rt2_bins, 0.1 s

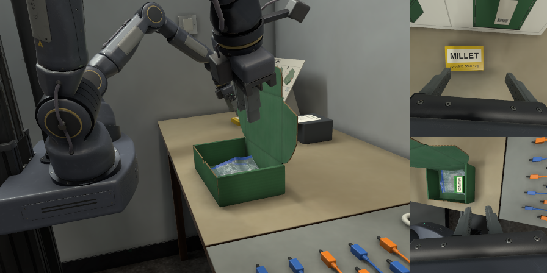R 370 -416 1058, 23 43 -87, 12 -90 -41, 25. L 619 382 867, 33 -2 -94, -5 -100 0, 100. Base. Camera 178 -904 1173, 22 93 -29, 97 -25 -8

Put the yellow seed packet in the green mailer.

0 128 128 128 128 128 128 198 134 136 124 129 128 132 22 128 128 128
